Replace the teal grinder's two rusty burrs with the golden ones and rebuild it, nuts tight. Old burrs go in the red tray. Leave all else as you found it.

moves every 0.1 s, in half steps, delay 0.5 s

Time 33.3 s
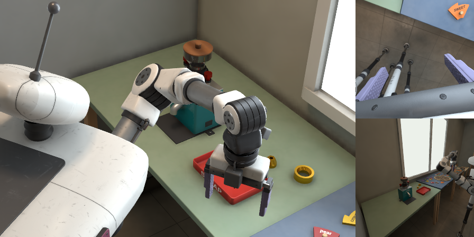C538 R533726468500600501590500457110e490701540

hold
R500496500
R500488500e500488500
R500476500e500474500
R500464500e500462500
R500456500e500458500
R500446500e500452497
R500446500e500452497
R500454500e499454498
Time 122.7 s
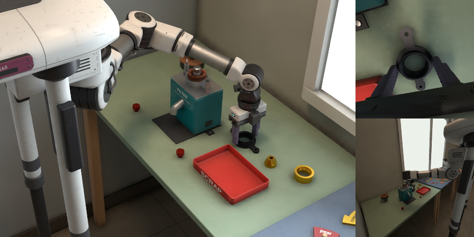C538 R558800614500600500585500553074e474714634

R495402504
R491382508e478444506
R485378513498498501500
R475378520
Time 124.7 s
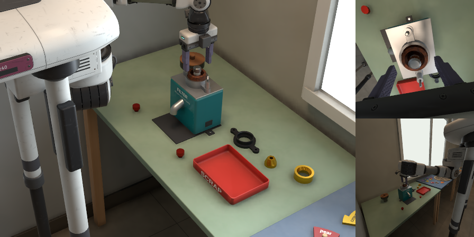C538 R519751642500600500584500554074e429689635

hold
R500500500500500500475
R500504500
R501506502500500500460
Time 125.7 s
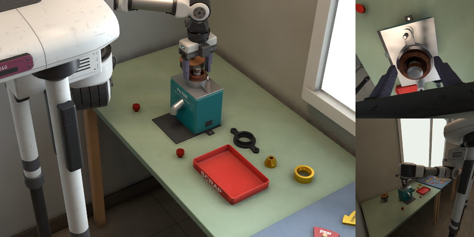C538 R519758641500600500584500554072e429693635

R500436500
R499430498
R505434488
R512444471
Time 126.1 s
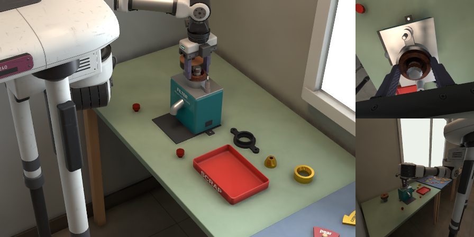C538 R519758642500600500584500554057e429693635

R524466439
R533486413
R541510395
R543526388
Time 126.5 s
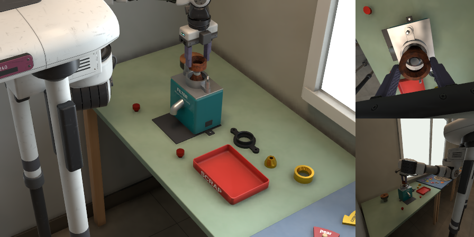C538 R519745641500600500584500554057e429688634

R544538387
R543546388
R541552389
R539558393
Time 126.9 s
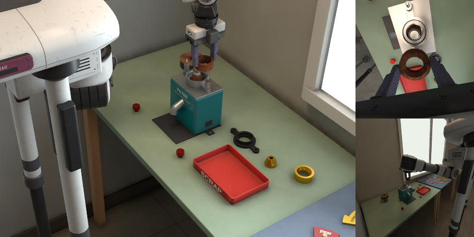C538 R525740627500600500584500554057e433683634

R539562396
R538566400
R535572403e596538485
R533576407e595548481
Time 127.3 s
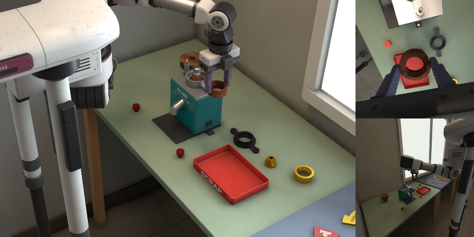C538 R534748604500600500584500554057e447683635

R531584417e591554476
R527586431e577550475
R516574454
R507554478
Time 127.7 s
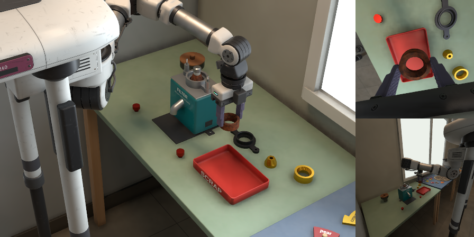C538 R542762582500600500584500554057e466687634

R502528493
hold
hold
hold
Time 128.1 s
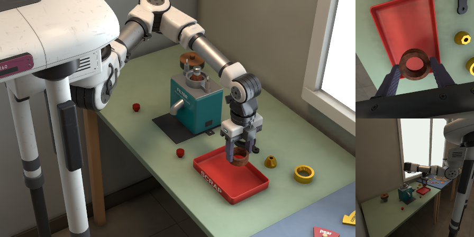C538 R548780566500600500584500554057e485697629

hold
R502518496
R504540489
R502552490498500501500
R502550496
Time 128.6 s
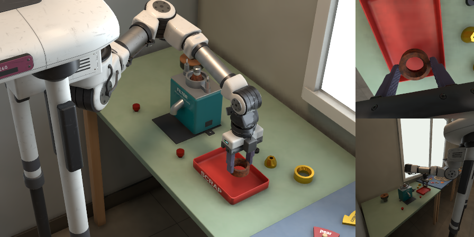C538 R548786564500600500584500555057e489702628

R498538501
R498522501
R500508500
hold
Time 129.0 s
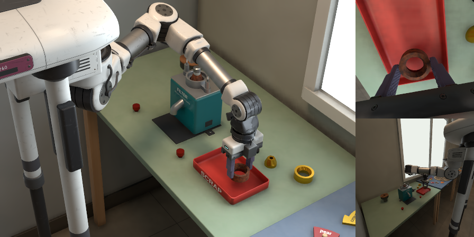C538 R549791563500600500584500555057e490704627

hold
R500502500500500500513
R500500500500500500517
hold
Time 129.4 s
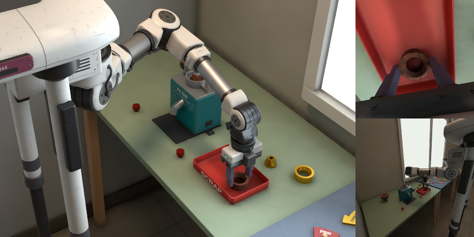C538 R549798563500600500584500555057e492709626

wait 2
R500496500
R500478500
R500454503500504500466
R496422514500518500500
